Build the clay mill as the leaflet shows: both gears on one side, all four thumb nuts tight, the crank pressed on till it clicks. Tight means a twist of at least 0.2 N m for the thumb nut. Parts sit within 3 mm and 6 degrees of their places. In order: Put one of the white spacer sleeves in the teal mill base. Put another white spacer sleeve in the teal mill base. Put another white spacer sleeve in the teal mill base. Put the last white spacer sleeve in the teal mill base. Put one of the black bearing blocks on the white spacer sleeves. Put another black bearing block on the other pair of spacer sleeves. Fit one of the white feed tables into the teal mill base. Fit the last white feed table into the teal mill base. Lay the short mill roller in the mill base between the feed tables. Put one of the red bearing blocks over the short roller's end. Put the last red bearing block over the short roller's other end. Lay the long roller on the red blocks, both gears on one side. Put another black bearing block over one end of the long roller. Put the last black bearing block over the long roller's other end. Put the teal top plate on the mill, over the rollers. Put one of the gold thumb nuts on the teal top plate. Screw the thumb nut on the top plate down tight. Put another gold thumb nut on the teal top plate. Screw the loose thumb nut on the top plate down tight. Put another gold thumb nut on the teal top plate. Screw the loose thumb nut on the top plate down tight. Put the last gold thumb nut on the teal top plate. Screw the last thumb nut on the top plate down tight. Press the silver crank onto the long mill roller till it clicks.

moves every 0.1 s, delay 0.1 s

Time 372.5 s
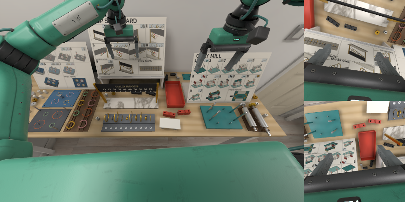C554 R553564332500600500400500494110e626492276 L461574369499600500400499494110e387546322

R499499499 L499499499
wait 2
R500500498e499497503 L500500498e500499501
Re499495504 Le500498501
Re499494505 Le500497500
Re499494506 L499500499e500497500
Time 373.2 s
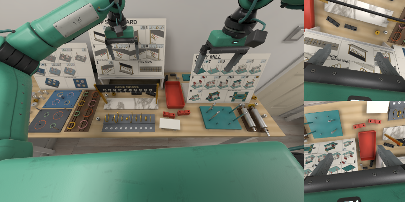C554 R553567332500600500400500494110e626493276 L462576369499600500400499494110e387547322

Re499492506 Le499496500
Re499491506 Le499496500
Re499490507 Le499495500
Re499489508 Le499494500
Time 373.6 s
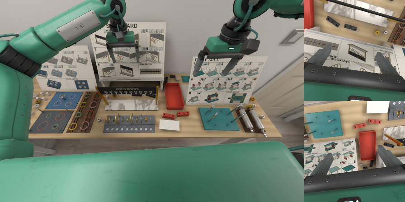C554 R553572332500600500400500494110e626495278 L462582369499600500400499494110e386550321

Re498487508 Le499493500
R499500499e498486509 Le499493500
Re498485510 Le499492500
Re498484510 Le499491500
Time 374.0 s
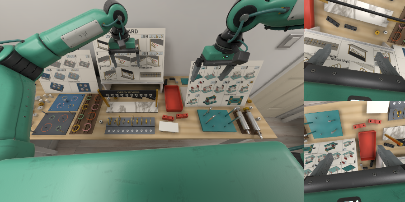C554 R553578332500600500400500494110e626495281 L462588369499600500400499494110e385553321

Re498484510 Le499491500
R500499499e497484511 Le499490499
Re497484511 L499500499e499490499
Re497484512 Le499491499
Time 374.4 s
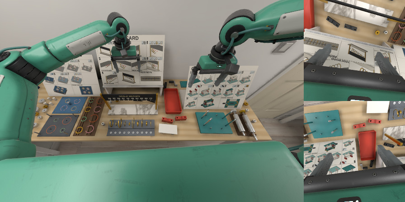C554 R553587332500600500400500494110e625497284 L462597369499600500400499494110e384557321

Re496484512 Le500491499
Re496484512 Le500490499
Re496485512 Le500490499
Re496485513 Le500490499
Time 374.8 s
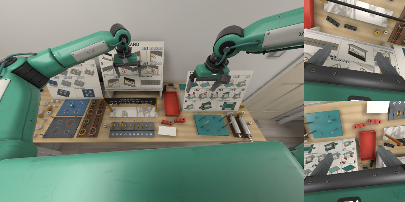C554 R553597332500600500400500494110e624500288 L462607369499600500400499494110e384563320

Re495484513 Le500490499
Re495485514 Le501490499
Re495485514 Le501490499
Re494485514 Le501489499
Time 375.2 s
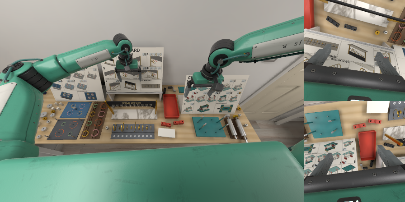C554 R553605332500600500400500494110e623501293 L461615369499600500400499494110e384566320

R500499499e494485514 L500499498e501489499
Re494486514 Le501489499
Re494486515 Le502489499
Re493487515 Le502489499
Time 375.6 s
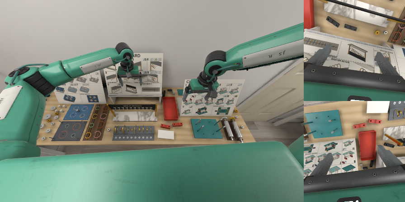C554 R553615332500600500400500494110e620504298 L462624369499600500400499494110e384571319

Re493487515 Le502489499
R499498499e493488515 Le502489499
Re493488514 Le502490499
Re494490513 Le502491499
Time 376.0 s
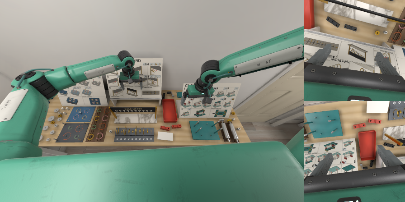C554 R553624332500600500400500494110e618507304 L462634369499600500400499494110e384575318

Re495493511 Le502492500
R500499499e496494509 Le502493500
Re496495508 Le502494500
R500498499e496496507 Le502495500
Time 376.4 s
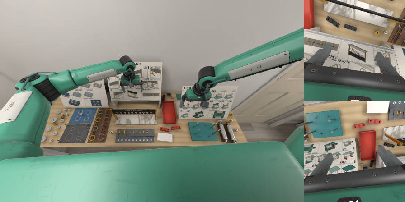C554 R553630332500600500400500494110e616511307 L462640369499600500400499494110e385578318

Re497497506 Le502496500
L499498498
Re498499505 Le502498500
L500498499
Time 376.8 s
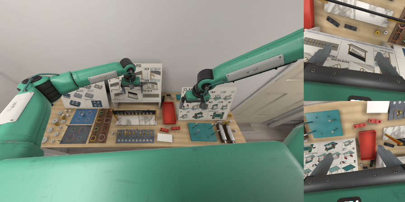C554 R553633332500600500400500494110e616512309 L461643369499600500400499494110e385580318

hold
hold
hold
hold
R500498499500501500500
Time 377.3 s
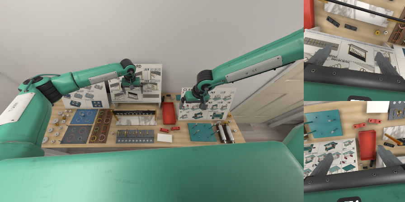C554 R553633332500600500400500494110e616512309 L462643369499600500400499494110e385580318

R502498502501503500500
R505497507502505501500
R509496513502508502500e512506493
R513495517503512502500e517509490
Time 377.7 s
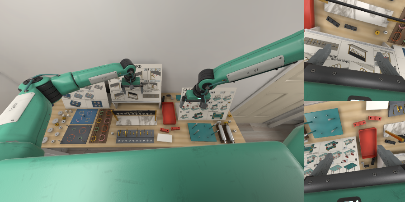C554 R555632335498600502400498501110e619513307 L462643369499600500400499494110e385579318

R518494521504515503500e520510487
R523493524504517504500e523511483
R528493526504520504500e526514480
R534493528505523505500e528518477
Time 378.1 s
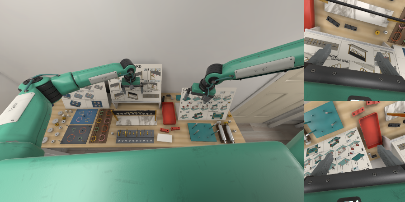C554 R565630345494600508404493526110e629517299 L462643369499600500400499494110e385579318

R540493528505526506500e529520474
R546494527504528506500e530524471
R552496524504529507500e528526469
R557498520504530508500e527528466
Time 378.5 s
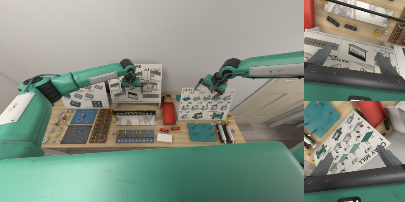C554 R587628358490598518426480565110e642527285 L462643369499600500400499494110e385580318

R561501515503532508500e526531463
R565504509502533509500e523534462
R567509503502534510500e520537461
R567513496501534510500e516537462
